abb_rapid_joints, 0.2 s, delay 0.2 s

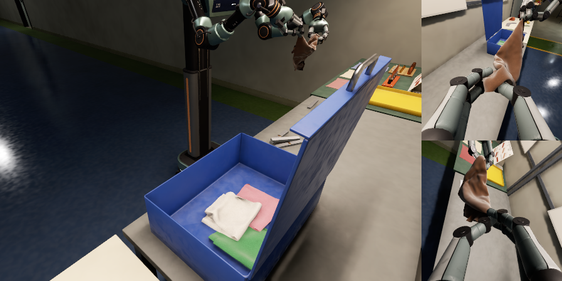R joints 38 17 91 63 -92 3, 643 -167 1288, 40 73 -56, 82 0 58, 0, tips 0 1 144, 12 0 146, -12 7 146. L joints 32 0 86 55 -82 37, 651 47 1234, 39 -81 -43, -90 -43 0, 0, tips 0 -1 144, 12 -6 147, -12 -2 146. Torso joints 923. Base. Camera 1109 -1222 1458, -56 63 -54, 74 67 0
T_ROB_R: MoveAbsJ [37.6,16.6,90.9,63.4,-91.9,2.6], vmax, fine, tool0;
T_ROB_R: g_MoveTo 0.0;
T_ROB_R: Set_thumb [0.0,1.1,144.2];
T_ROB_R: Set_index [11.5,-0.4,145.7];
T_ROB_R: Set_middle [-11.5,7.1,146.3];
T_ROB_L: MoveAbsJ [31.8,0.1,86.4,55.4,-82.1,36.6], vmax, fine, tool0;
T_ROB_L: g_MoveTo 0.0;
T_ROB_L: Set_thumb [0.0,-0.9,143.7];
T_ROB_L: Set_index [11.5,-5.9,147.1];
T_ROB_L: Set_middle [-11.5,-2.2,146.1];
Set_torso [923.0];
Set_base [0.0,0.0,0.0];

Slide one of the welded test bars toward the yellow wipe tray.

T_ROB_R: MoveAbsJ [36.0,18.7,88.1,65.3,-89.5,-1.0], vmax, fine, tool0;
T_ROB_R: Set_thumb [0.0,23.8,128.2];
T_ROB_R: Set_index [11.5,-18.9,134.9];
T_ROB_R: Set_middle [-11.5,-11.7,135.8];
T_ROB_L: MoveAbsJ [36.4,0.3,87.4,51.5,-87.8,41.7], vmax, fine, tool0;
T_ROB_L: Set_thumb [0.0,-28.3,124.1];
T_ROB_L: Set_index [11.5,19.9,132.1];
T_ROB_L: Set_middle [-11.5,20.1,132.4];
Set_base [0.2,-0.1,0.0];
